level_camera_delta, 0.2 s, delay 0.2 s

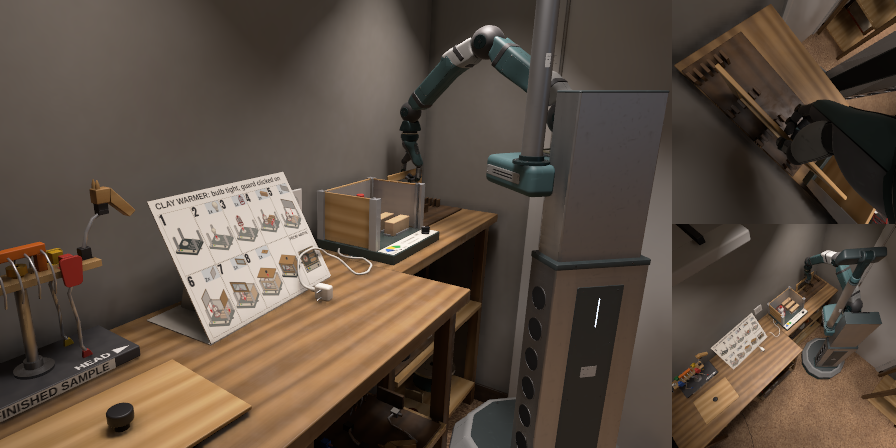R 245 317 1826, -51 80 32, 68 60 -42, 0, tips 19 56 117, 23 68 99, 5 71 106. Base. Camera 471, 0 27 96, 100 0 0

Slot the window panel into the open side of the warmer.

R500410500500500500500t503520485i500498501m500497501 B500500500
